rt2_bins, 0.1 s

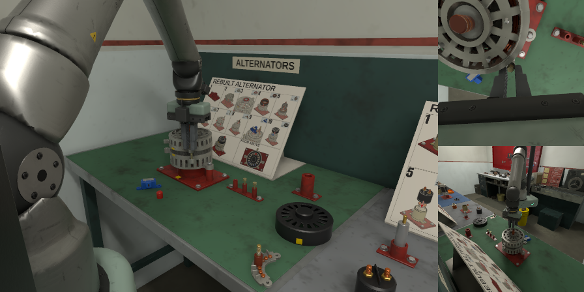R 535 -290 127, 0 0 -100, -66 -75 0, 12. Base. Camera -272 -118 404, 90 -29 -32, -31 -95 -1

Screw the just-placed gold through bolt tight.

0 128 127 128 128 128 166 221 128 128 128
